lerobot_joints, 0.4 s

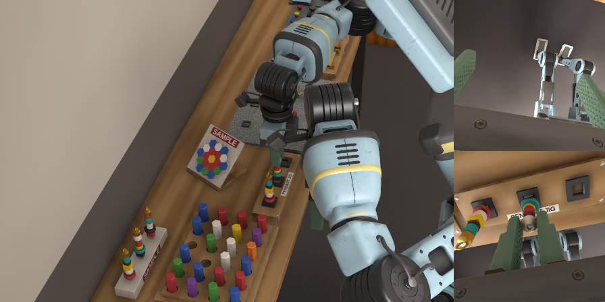R joints 130 9 -98 84 -80 85 -107, 516 11 911, 0 0 -100, 1 -100 0, 17. L joints 149 65 -81 124 -58 111 -114, 355 293 1093, 0 0 -100, 0 -100 0, 110. Torso joints 359. Base. Camera 187 1230 2040, 26 -71 -66, -95 -30 -5
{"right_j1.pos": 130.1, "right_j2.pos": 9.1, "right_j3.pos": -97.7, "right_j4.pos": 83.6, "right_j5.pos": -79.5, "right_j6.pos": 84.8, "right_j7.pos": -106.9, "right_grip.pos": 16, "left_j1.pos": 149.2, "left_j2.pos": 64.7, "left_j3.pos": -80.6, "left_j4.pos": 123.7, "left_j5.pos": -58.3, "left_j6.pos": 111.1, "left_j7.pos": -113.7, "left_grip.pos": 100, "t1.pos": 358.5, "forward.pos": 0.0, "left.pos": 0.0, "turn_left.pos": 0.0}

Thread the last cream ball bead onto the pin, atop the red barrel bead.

{"right_j1.pos": 129.6, "right_j2.pos": 9.0, "right_j3.pos": -98.1, "right_j4.pos": 83.7, "right_j5.pos": -80.0, "right_j6.pos": 84.3, "right_j7.pos": -106.8, "right_grip.pos": 11, "left_j1.pos": 149.2, "left_j2.pos": 64.7, "left_j3.pos": -80.6, "left_j4.pos": 123.7, "left_j5.pos": -58.3, "left_j6.pos": 111.1, "left_j7.pos": -113.8, "left_grip.pos": 100, "t1.pos": 358.6, "forward.pos": -0.2, "left.pos": 0.1, "turn_left.pos": 0.0}
